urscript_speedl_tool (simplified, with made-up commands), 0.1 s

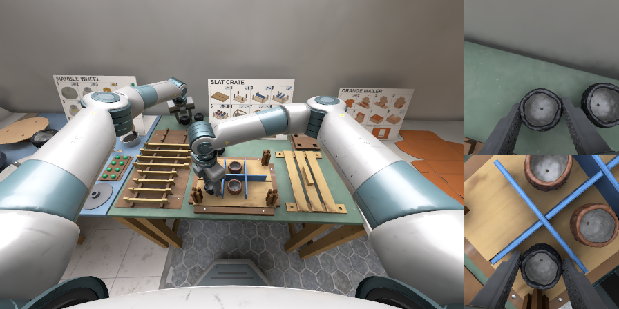R -78 539 301, 0 100 0, 65 0 -76, 61. L -282 565 765, -14 93 35, 93 0 37, 57. Base. Head 0 49. Camera 586, 0 75 66, 100 0 0

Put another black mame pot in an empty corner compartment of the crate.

right: speedl(in_tool([0.002, 0.001, -0.101, 0.00, 0.00, 0.00]), a=5)
right: rq_move(134)
left: speedl(in_tool([0.033, 0.011, -0.116, 0.00, 0.00, 0.00]), a=5)
left: rq_move(161)
set_base([0.000, 0.000, 0.00])
set_head([0.00, 0.00])
